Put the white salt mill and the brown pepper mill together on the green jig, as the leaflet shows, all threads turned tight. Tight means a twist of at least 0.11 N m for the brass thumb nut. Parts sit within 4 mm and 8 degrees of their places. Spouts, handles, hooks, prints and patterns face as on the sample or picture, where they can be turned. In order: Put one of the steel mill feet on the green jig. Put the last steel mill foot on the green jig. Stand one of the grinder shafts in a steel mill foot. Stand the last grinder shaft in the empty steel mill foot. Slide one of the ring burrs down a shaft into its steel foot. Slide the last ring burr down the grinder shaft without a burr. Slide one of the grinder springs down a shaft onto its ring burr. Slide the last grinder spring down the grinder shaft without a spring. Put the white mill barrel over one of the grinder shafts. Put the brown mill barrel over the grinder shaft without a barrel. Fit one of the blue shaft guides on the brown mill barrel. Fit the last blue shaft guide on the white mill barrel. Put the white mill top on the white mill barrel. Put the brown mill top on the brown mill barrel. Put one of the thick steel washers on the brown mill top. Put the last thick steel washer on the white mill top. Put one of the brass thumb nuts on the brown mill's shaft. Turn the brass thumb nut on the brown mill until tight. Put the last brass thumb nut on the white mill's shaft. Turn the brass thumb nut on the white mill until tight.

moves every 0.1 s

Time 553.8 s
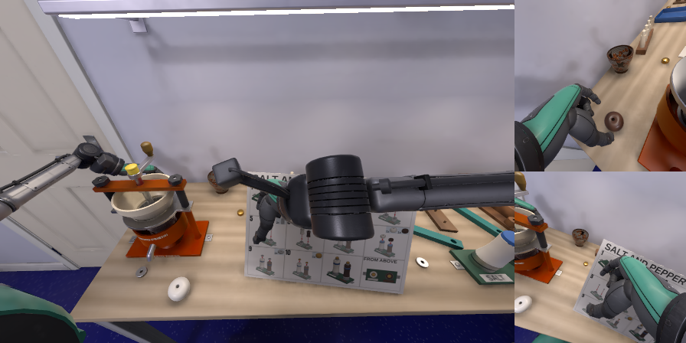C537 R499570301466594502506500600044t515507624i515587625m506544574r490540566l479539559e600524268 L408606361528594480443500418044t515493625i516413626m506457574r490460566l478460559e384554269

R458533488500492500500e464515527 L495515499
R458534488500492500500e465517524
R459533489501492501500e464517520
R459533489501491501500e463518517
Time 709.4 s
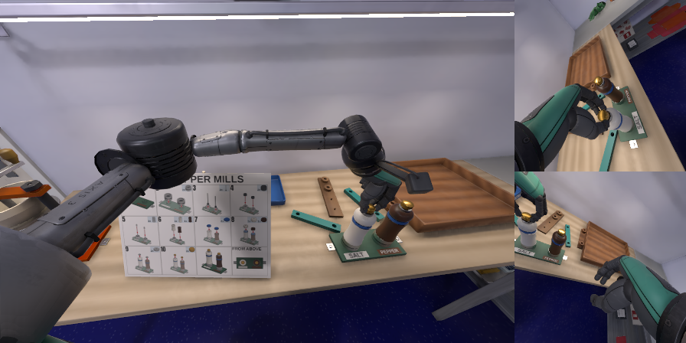C537 R625556275500600500522500598028t515525625i524568625m507568625r490540566l478539560e615537172 L568579317499600501403499477016t516469624i523437625m506438625r490459557l478459551e460533308

L500500501499548499500t499488496r500498499
L499500500499549499500
L499500500500548499500
L500500499500545499500e536497489
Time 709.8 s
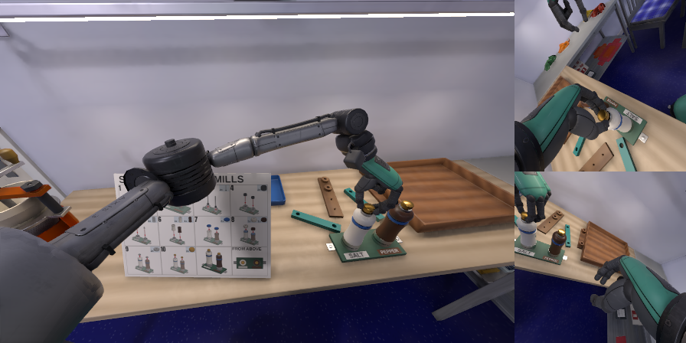C537 R625556275500600500522500598028t515525625i524568625m507568625r490540566l478539560e615537172 L568579317499600500407499538016t516469624i523437625m506438625r490457556l478458551e467541305

L500500499500538499500t500494498i500504499m500503499e536485488
L500500500500527499500t500499500i500501500m500501500e529484488
L500500500500513500500t500501500i500499500m500499500
L499499500501498500500t500501500i500498500m500498500
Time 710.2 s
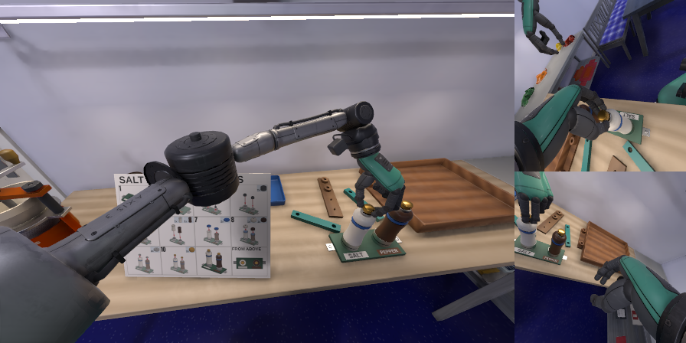C537 R624556275500600500522500598028t515525625i524568625m507568625r490540566l478539560e615537172 L568580317500600499430500571019t516471624i524436626m506438625r490457556l478458551e479536301

L499500501501483500500t500502500i500498500m500497500
L499500501500470501500t500502500i500497500m500497500
L499499500500461501500t500503500i500497500m500497500
L500498499500456500500t500502500
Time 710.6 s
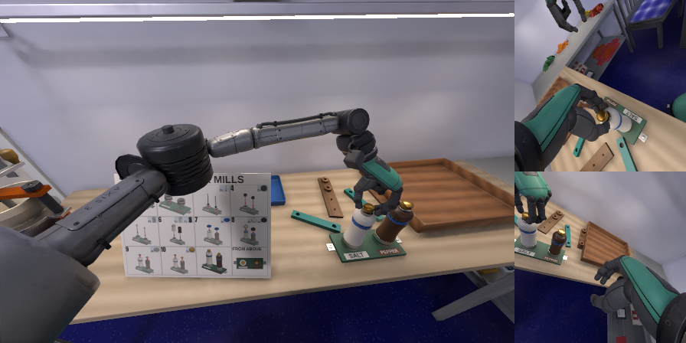C537 R625556275500600500522500598028t515525625i524568625m507568625r490540566l478539560e616537172 L568580317499600501405499532025t516473624i524432626m506434625r490457556l478458551e467535306

L501498499500454499500e474472506
L501499498500455500500m500499500r500500501
L501499499499456500500r500501502l500501501
L501499499499455500500m500499500r500502506l501502505e505482496
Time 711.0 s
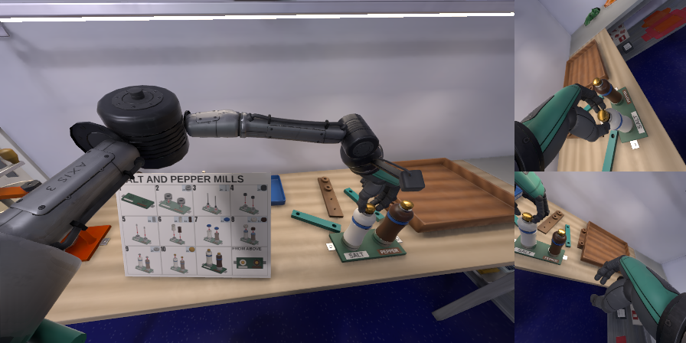C537 R625556275500600500522500598028t515525625i524568625m507568625r490540566l478539560e615537172 L568579317499600500406499467027t516474624i524432626m506432625r490458557l478459551e460522307

L501500499499452500500t499501500r500501504l500501504
L501500500500449500500l501502504
L501499501500447501500r500500502l501502503e533497489
L501500501500448501500l501501503e537520491
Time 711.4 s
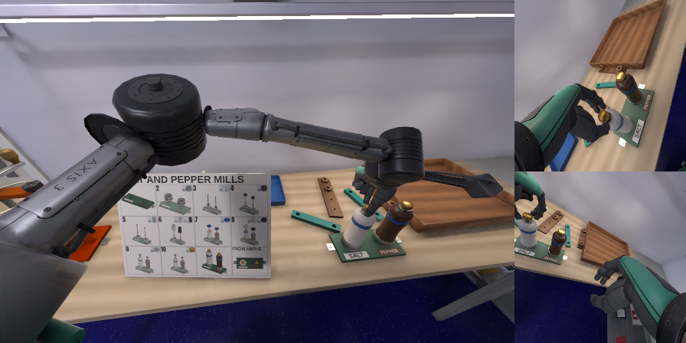C537 R625556275500600500522500598028t515525625i524568625m507568625r490540566l478539560e616537172 L568580317500600500444500417028t515475624i524432626m506432625r490459561l479461556e469518303

L501501500500452501500r500500502e536536491
L500502500500461501500t500495500i500506500m500505500r500501504l500499502e533533489
L499501499499472501500l500500502
L499500499499486501500i500506500m500505500
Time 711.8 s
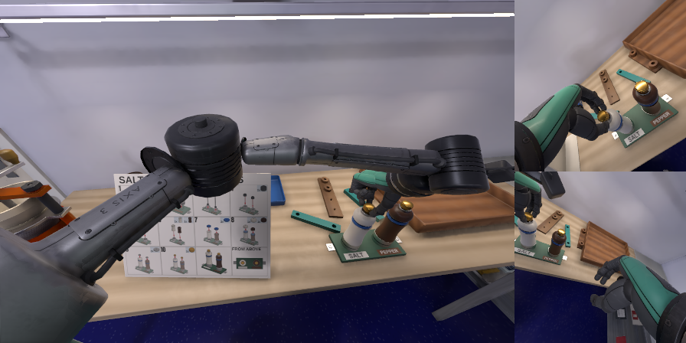C537 R625556275500600500522500598028t515525625i524568625m507568625r490540566l478539560e615537172 L569580317501600500501500400020t515471624i524437626m506436625r490460566l479461559e482530299

L499500499500502501500t500496500i500506500m500506500
L499500500500516500500t500501500i500501500
L498500500500529500500t500498499i499503499m500501499
L498500500500540500500t500492498i499504498m500501498r500500499l500500499
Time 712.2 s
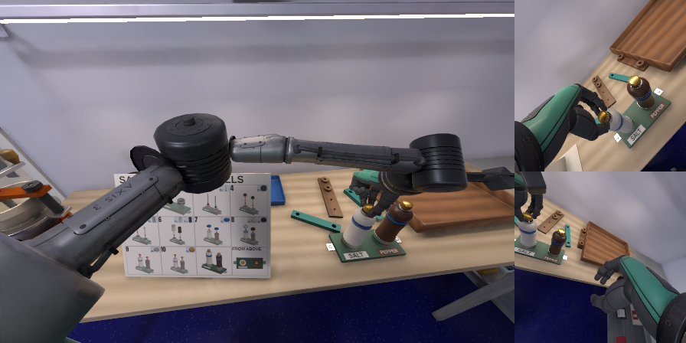C537 R625556275500600500522500598028t515525625i524568625m507568625r490540566l478539560e615537172 L569580317500600500479500402019t515472625i524438626m506440626r490460566l479461560e477530302

L499500500500549500500t500486497i499507498m500503498r500500497l501500497e462503515
L499499500499553499500t500486496i499507498m500504498
L499499499499553499500i499508497m500505498r500500497l501499497
L499499500500552499500i498509497r500500497l501500497e478510505
